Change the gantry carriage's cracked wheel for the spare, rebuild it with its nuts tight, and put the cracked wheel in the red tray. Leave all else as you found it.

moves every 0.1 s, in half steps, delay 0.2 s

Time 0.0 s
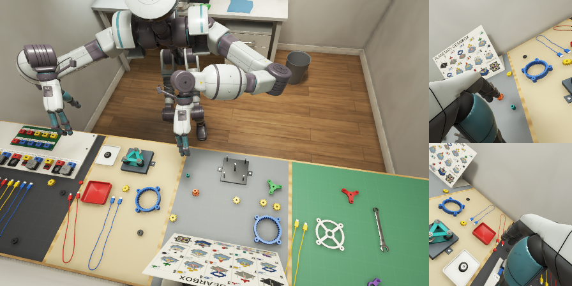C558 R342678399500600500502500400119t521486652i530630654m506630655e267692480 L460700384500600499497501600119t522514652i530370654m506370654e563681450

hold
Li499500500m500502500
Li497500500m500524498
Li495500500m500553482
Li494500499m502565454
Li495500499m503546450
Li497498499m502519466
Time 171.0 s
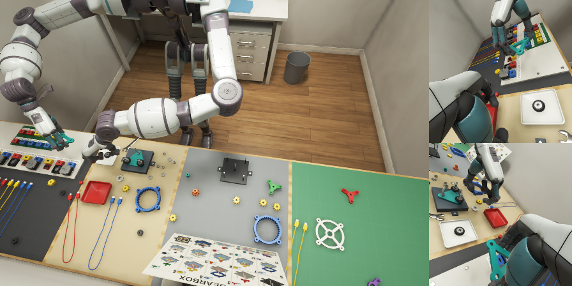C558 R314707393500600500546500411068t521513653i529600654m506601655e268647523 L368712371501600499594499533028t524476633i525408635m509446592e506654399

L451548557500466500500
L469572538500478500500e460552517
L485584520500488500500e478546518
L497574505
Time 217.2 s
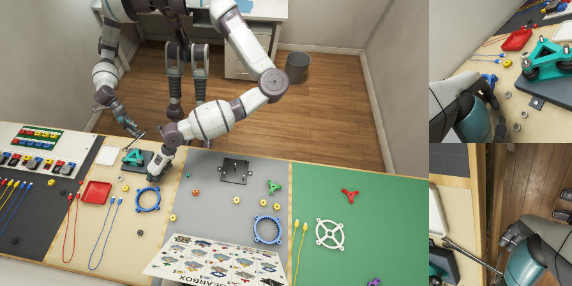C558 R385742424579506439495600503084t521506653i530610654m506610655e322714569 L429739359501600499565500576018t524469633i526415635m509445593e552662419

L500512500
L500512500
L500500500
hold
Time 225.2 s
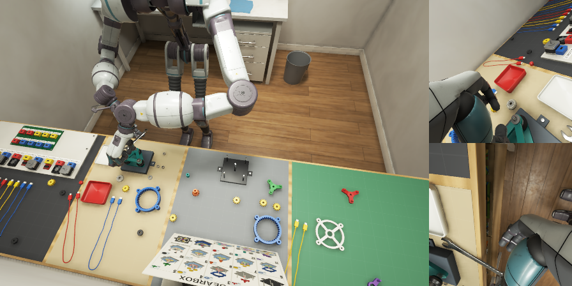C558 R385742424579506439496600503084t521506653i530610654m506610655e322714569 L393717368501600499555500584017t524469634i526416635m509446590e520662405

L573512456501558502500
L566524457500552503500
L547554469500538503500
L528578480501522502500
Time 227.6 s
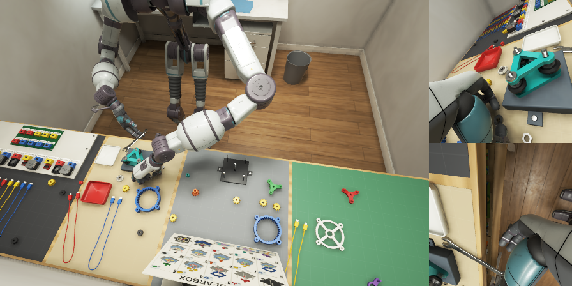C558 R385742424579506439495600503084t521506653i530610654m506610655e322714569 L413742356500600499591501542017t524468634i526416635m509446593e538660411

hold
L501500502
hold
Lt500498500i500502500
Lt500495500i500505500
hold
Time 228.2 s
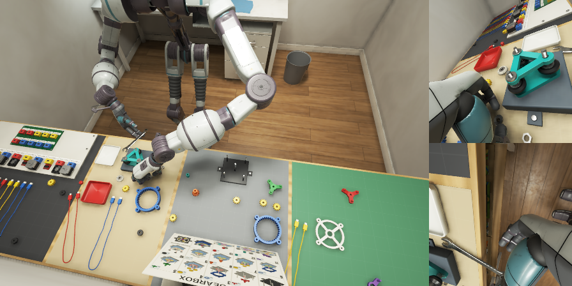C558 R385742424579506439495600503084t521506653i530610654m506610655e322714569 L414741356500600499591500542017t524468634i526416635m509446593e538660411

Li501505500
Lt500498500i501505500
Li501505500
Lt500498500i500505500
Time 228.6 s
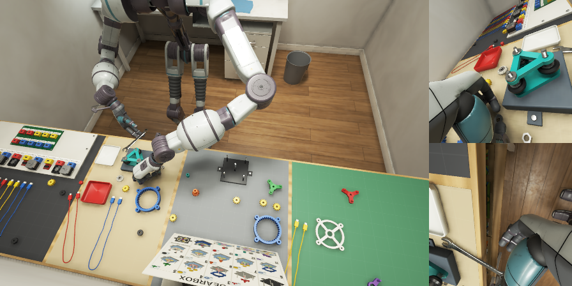C558 R385742424579506439495600503084t521506653i530610654m506610655e322714569 L414742356500600499591500542010t524464634i526421635m509446593e538660411

Lt500497499i500505500
Lt500496499i500505500
Lt500500499i500501500
L500502500t500498498i500503498m500500499
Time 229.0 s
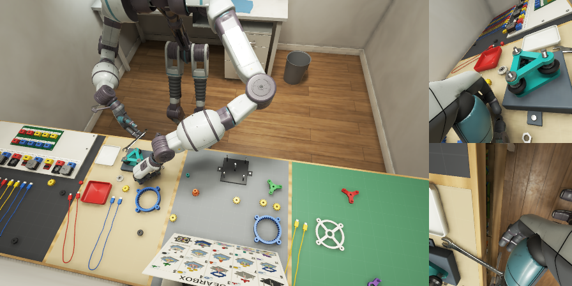C558 R385742424579506439495600503084t521506653i530610654m506610655e322714569 L414742356500600499591500542005t524461634i527427635m509446593e538660411

Lt501495498i501505497m500500496
Lt501493497i501506496
L500502500i501506497m500500496
Lt500491497i501507497m500500496
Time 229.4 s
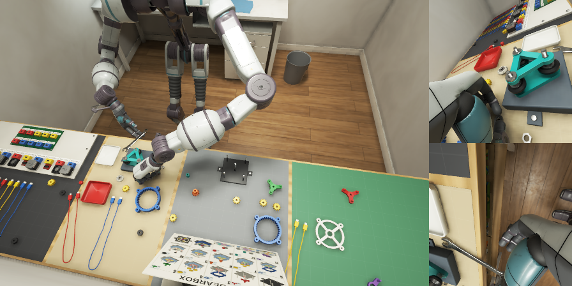C558 R385742424579506439495600503084t521506653i530610654m506610655e322714569 L413742356500600499591500542005t524462633i527428635m509446591e538660411

Lm500500496
Lt501492497m500500496
L500504500
Lm500500496
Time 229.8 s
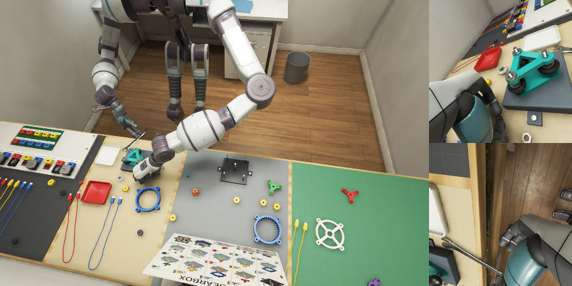C558 R385742424579506439495600503084t521506653i530610654m506610655e322714569 L414742356500600499591500542004t524462633i527428635m509446586e538660411

hold
hold
L500494500m500499498
L500484500
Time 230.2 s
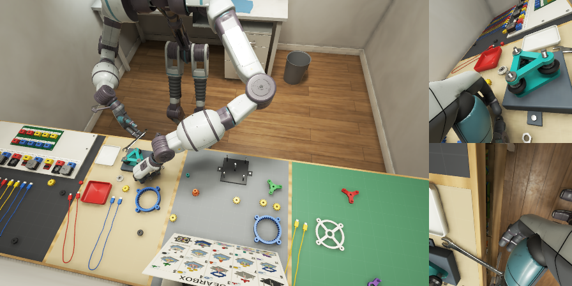C558 R385742424579506439495600503084t521506653i530610654m506610655e322714569 L414742356500600499591500542004t524462633i527428635m509446582e538660411

L500472500
L500464500
L500444500
L499424498
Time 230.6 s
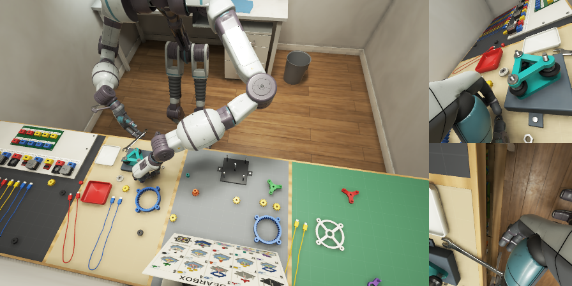C558 R385742424579506439495600503084t521506653i530610654m506610655e322714569 L414739356500600499591500542005t524462633i527428636m509445579e539659411

L497418503500498500500e511460491
L495430509500494500500e509464492
L489450519500486500500
L483470527500478500500
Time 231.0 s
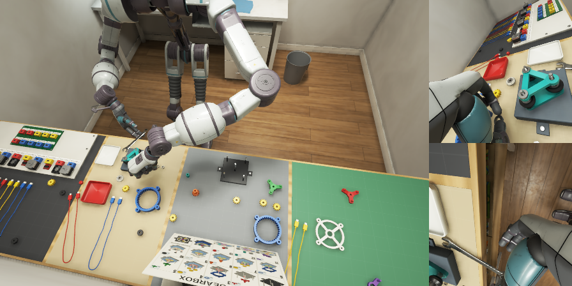C558 R385742424579506439495600503084t521506653i530610654m506610655e322714569 L413727356500600499591500542005t524462633i527428636m509445579e541653410

L476488537502472499500
L474496544502468499500
L472500548499464498500
L472502548499462498500
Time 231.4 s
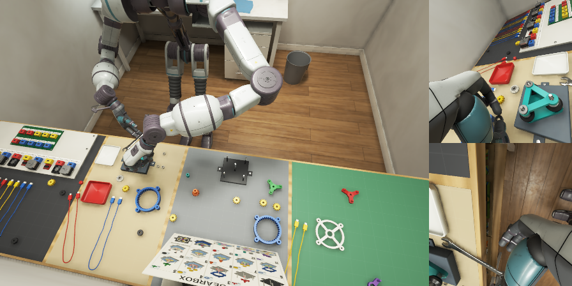C558 R385742424579506439495600503084t521506653i530610654m506610655e322714569 L410718361500600499584500554005t524462633i527428636m509445579e541652409

L469500548499462498500
L469500548500462500500e460526492
L471502550500462500500
L472500548500464497500
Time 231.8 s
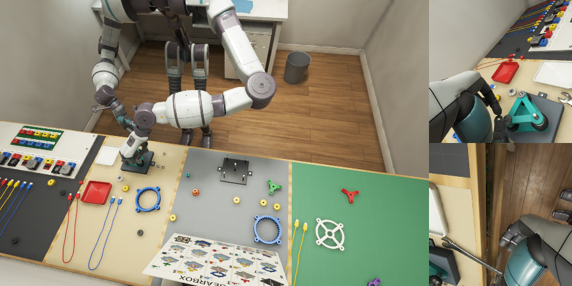C558 R385742424579506439495600503084t521506653i530610654m506610655e322714569 L405718371501600499567500574005t524462633i527428636m509445579e536658409

L476500543500468497500
L479500535499474498500
L485506525499482498500
L490512516502488499500
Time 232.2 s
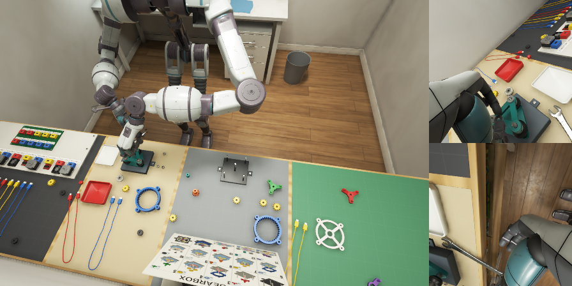C558 R385742424579506439495600503084t521506653i530610654m506610655e322714569 L399718381501600499546500589005t524462633i527428636m509445579e527664407

L496510508502494499500
L500504503
hold
hold
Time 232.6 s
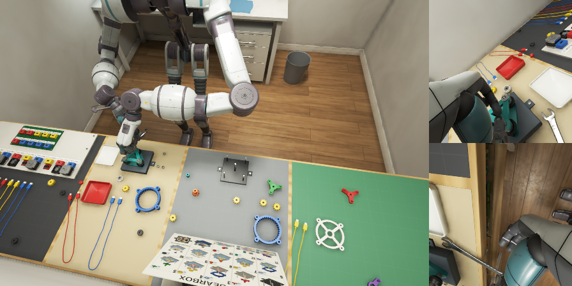C558 R385742424579506439495600503084t521506653i530610654m506610655e322714569 L397719385501600500536500593005t524462633i527428636m509445579e522667407

L498504501
L498508501498500501500
L498512501497500503500
L498512501497500503500
L500512500e501500502
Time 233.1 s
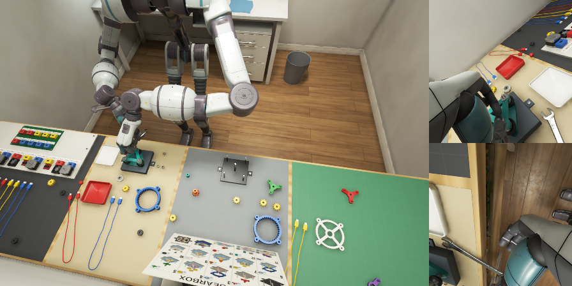C558 R385742424579506439495600503084t521506653i530610654m506610655e322714569 L397720385501600499537500593005t524462633i527428636m509445579e522668407

L500512500
L499512498
L500514500
L498514501
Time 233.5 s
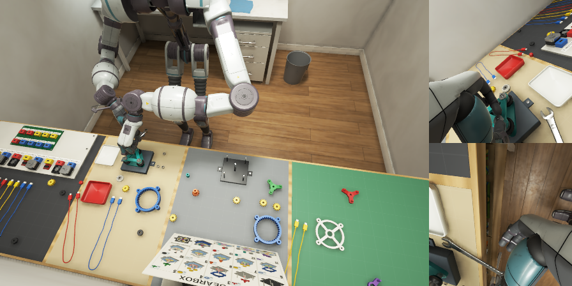C558 R385742424579506439495600503084t521506653i530610654m506610655e322714569 L396722385500600498537502593005t524461633i527428636m509445579e523668408

L498512501
hold
hold
hold
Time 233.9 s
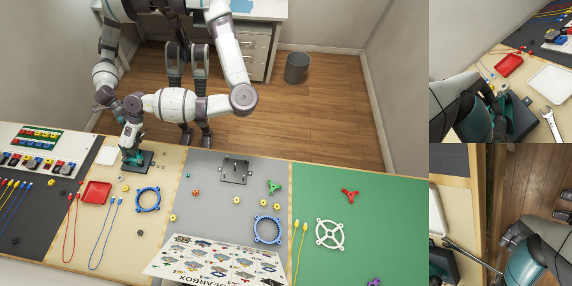C558 R385742424579506439495600503084t521506653i530610654m506610655e322714569 L396725385500600498536502593005t524461633i527427636m509445579e523670409

Li502508496
Lt501495498i501506497
L500500500t500498499i500502499
L500498500t500501500i500499500
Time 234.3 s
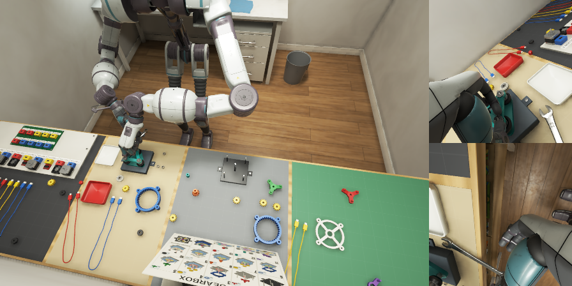C558 R385742424579506439495600503084t521506653i530610654m506610655e322714569 L396725385500600498537502593005t524461633i527428636m509445579e523670409

L500496500i500499500
L500490500t500502500i500498500
L500476500t500503500i499494500m500501505
L505464496t500505500i499492500m500502509
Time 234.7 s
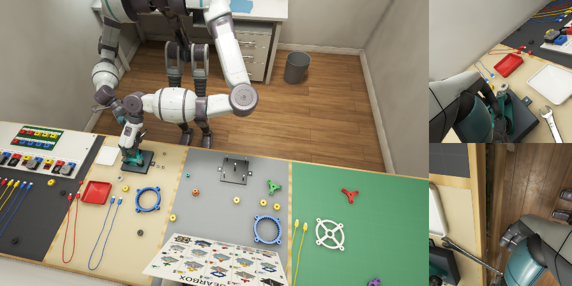C558 R385742424579506439495600503084t521506653i530610654m506610655e322714569 L396725385500600498537502593006t524462633i527427636m509445579e523670409

L518464491t500503500m500502509e517476496
L536476481t500501500m500500507e537474501
L560488469t500499500m499499505e558476512
L578498460e576478521
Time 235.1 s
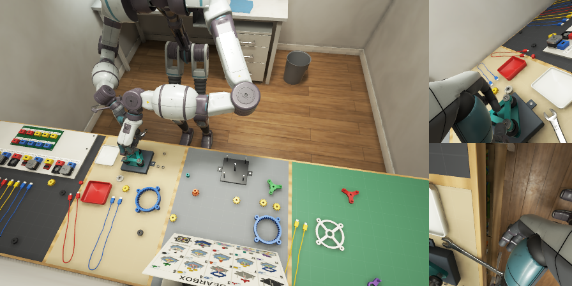C558 R385742424579506439495600503084t521506653i530610654m506610655e322714569 L398719384500600498537502593013t524466633i526419636m509447587e524667408

L592500454m500499502e585476529
L592504451e585478532
L586514456e573484533
L573532464e559494532
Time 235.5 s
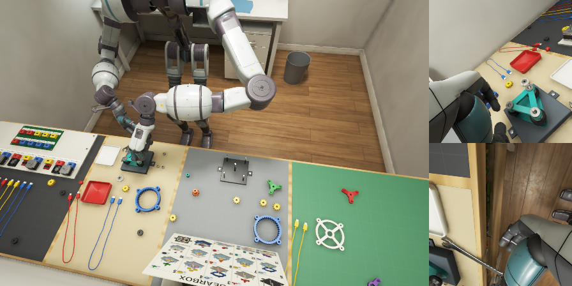C558 R385742424579506439495600503084t521506653i530610654m506610655e322714569 L415717375500600498537502593013t524465633i526418636m508446593e538662411

L551556474e538510528
L529576485e518524522
L511576494e501530514
L503562497e496526511
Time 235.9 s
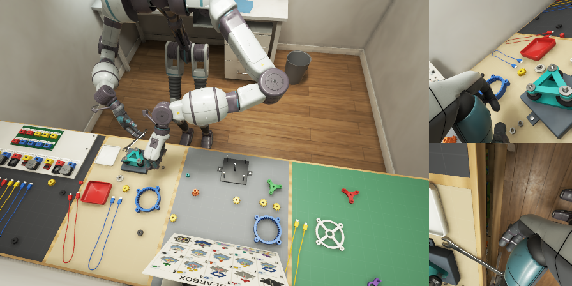C558 R385742424579506439495600503084t521506653i530610654m506610655e322714569 L427723369500600498537502593013t524465633i526418636m509445593e551661418

L498534501
hold
hold
hold
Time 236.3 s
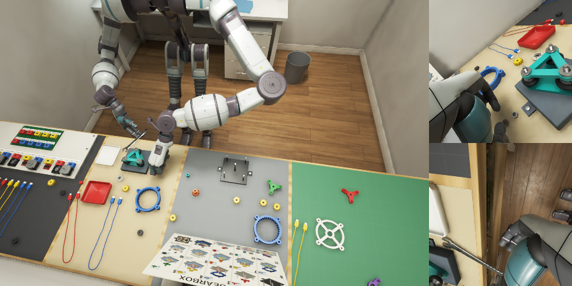C558 R385742424579506439495600503084t521506653i530610654m506610655e322714569 L429736368500600498537502593013t524465633i526418636m509445593e551666420

L500506500500506500500i500501499
L500512500500510500500t500499500
L500516500502514499500
L499516498503514500500
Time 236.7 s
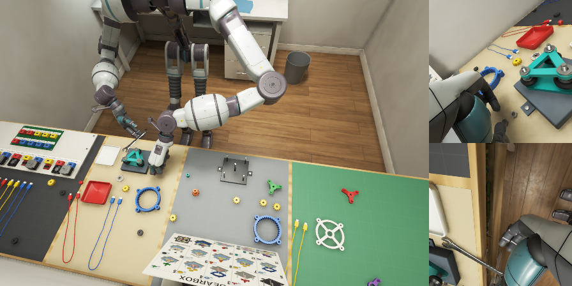C558 R385742424579506439495600503084t521506653i530610654m506610655e322714569 L429737368500600498539502592013t524465633i526419635m509445593e551666420

L500518497
L500518500500504500500
hold
L500504500
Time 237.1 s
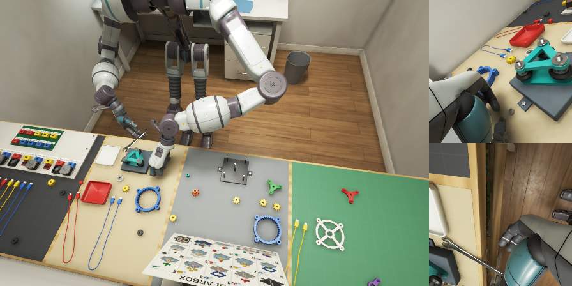C558 R385742424579506439495600503084t521506653i530610654m506610655e322714569 L428740368500600499545501589012t524465633i526419635m509445593e551666421

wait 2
Lt500499500i500501500
Lt500496500i500505500
hold
Lt500497500i500505500
Lt500498500i500505500
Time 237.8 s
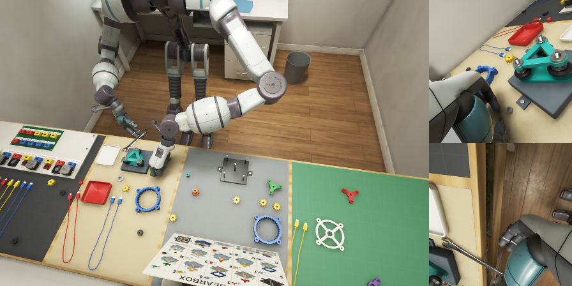C558 R385742424579506439495600503084t521506653i530610654m506610655e322714569 L428741368500600499546501589010t524463633i526421635m509445593e551666421

Lt500498500i500505500
Lt500497500i500505500
Lt500496500i500505500
Lt500496500i500505500
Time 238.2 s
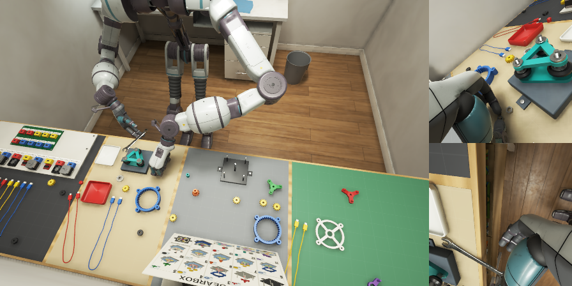C558 R385742424579506439495600503084t521506653i530610654m506610655e322714569 L428741368500600499546501589003t524460633i527427635m509445593e551666421

Lt500500499i500501500
Lt501498498i501502498m500500499
Lt501495497i501504497m500501496
Lt501494497i501505497
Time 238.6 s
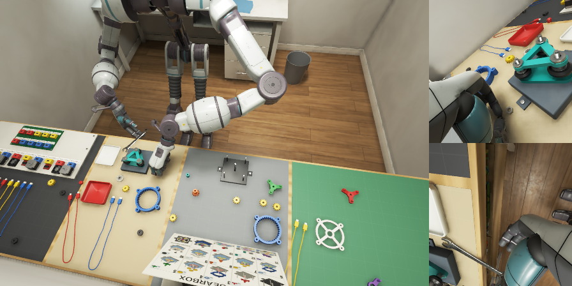C558 R385742424579506439495600503084t521506653i530610654m506610655e322714569 L428741368500600499546501589000t524458634i527431636m509445593e551666421

Lm500500496
Lt501493497i501506497m500500496
Lm500500496
Lm500500496
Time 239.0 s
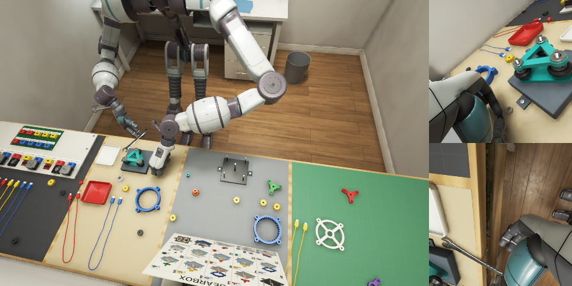C558 R385742424579506439495600503084t521506653i530610654m506610655e322714569 L428741368500600499546501589000t524458633i527431635m509446589e551666421

L500498500
L500490500m500500496
L500480500
L500468500m500499497e505480493
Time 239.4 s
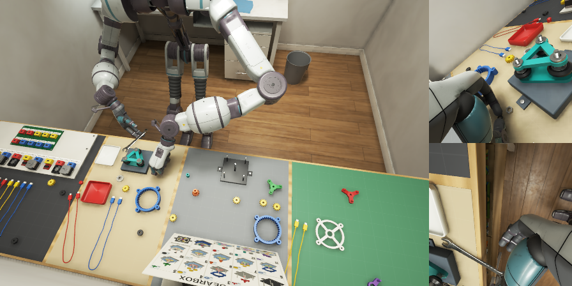C558 R385742424579506439495600503084t521506653i530610654m506610655e322714569 L428741368500600499546501589000t524458633i527431635m509446584e551666421

L500456500
L500434500
L498420501
L485418507e496464483
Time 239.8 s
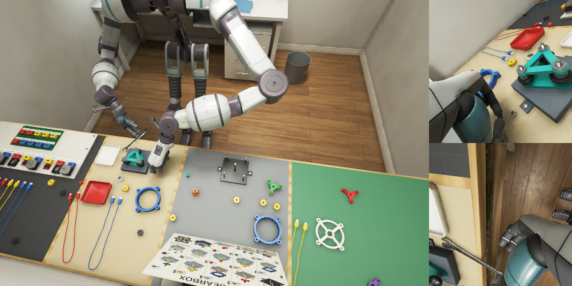C558 R385742424579506439495600503084t521506653i530610654m506610655e322714569 L428735368500600499546501589000t524458633i527431635m509445580e552663420

L470434514e481472477
L450458525502498499500m500499499e462492472
L434480533e445510470
L416494545500496500500e425522465
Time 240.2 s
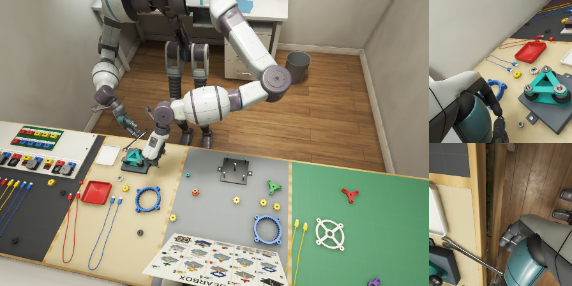C558 R386742424579506439495600503084t521506653i530610654m506610655e322714569 L426719369500600498546501589000t524458633i527431635m509445580e552657417

L405498548500496500500e414526464
L413500548e416526470
L428500538500498500500e428520478
L450506527500498500500e447516486
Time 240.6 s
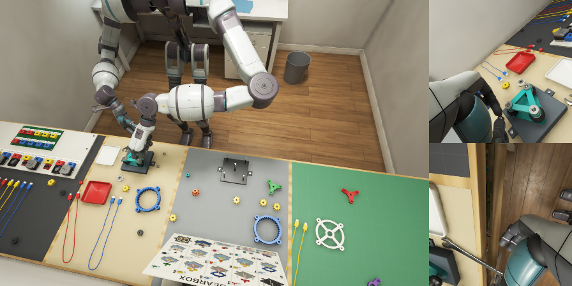C558 R385742424579506439495600503084t521506653i530610654m506610655e322714569 L410717378500600499544501590001t524458633i527431635m509444579e538660410

L468512518e464514493
L483508508
hold
hold
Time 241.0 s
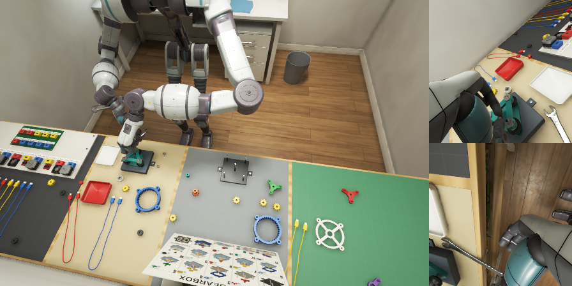C558 R385742424579506439495600503084t521506653i530610654m506610655e322714569 L398718384501600499543500590001t524458633i527431635m509444579e526664407

hold
hold
L500506500503500500500
L502510499
L502512499504500502500
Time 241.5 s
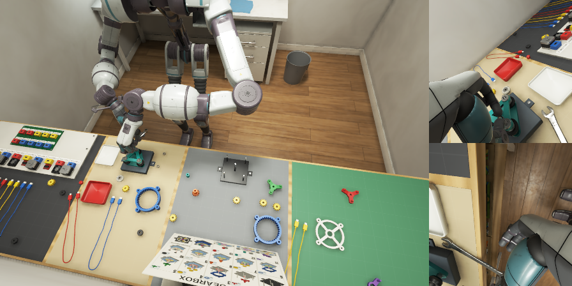C558 R385742424579506439495600503084t521506653i530610654m506610655e322714569 L398718384500600499543500590001t524458633i527431635m509444579e525664407

L500512500
L500512500
L500512500
hold
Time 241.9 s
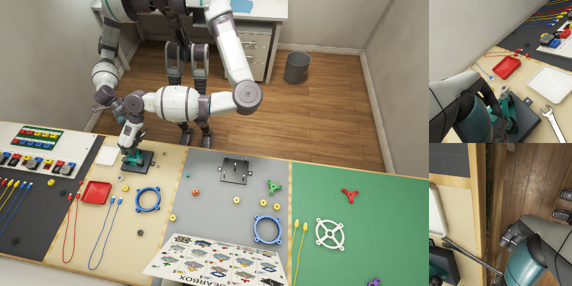C558 R385742424579506439495600503084t521506653i530610654m506610655e322714569 L398721384499600502543499590001t524458633i527431635m509444579e526666408

hold
L500500500
hold
Lt501496498i501504498
L500498500t500499500i500501500
Lt500501500i500499500
L500496500
L501492502t500502500i500498500
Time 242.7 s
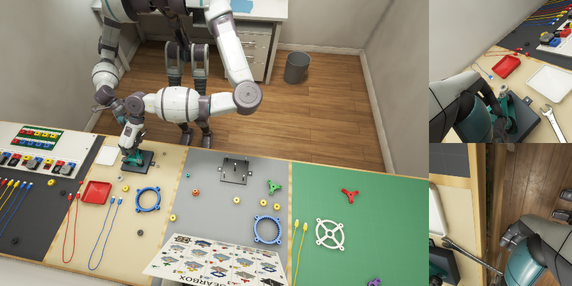C558 R385742424579506439495600503084t521506653i530610654m506610655e322714569 L398722384499600502543499590001t524458633i527430636m509444579e526666408

L508480501500498500500t500504500i499494500m500501506
L521472501t500507500i499491500m500500507
L544478503499496498500i499492500m500500507e538480505
L565492507499494498500t500503500m500500507e557484516
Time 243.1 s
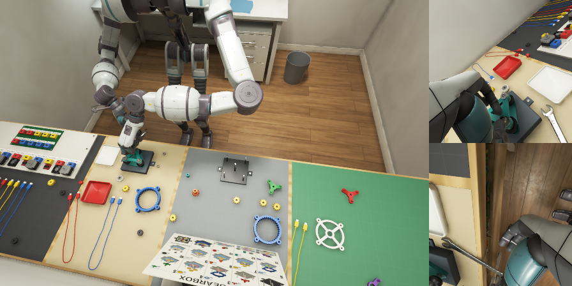C558 R385742424579506439495600503084t521506653i530610654m506610655e322714569 L399719384499600502542499591005t524461633i527426636m509445582e526666408

L584500509499492498500t500499500m500501506e575488529
L594504508499492498500t500499500m500501505e584490537
L593518510499492498500e582494541
L577538510499494498500e567502541
